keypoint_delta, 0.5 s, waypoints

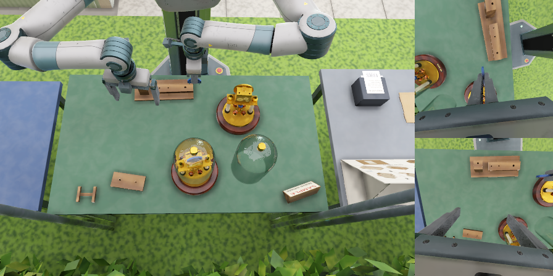R -213 921 470, 1 100 1, 99 -1 -12, 128. L -19 973 581, 0 100 0, 0 0 100, 5. Base. Camera 1189, 3 94 34, 100 -3 0

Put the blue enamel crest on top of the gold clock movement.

R500500500 L645439451503501495502501505 B500500500
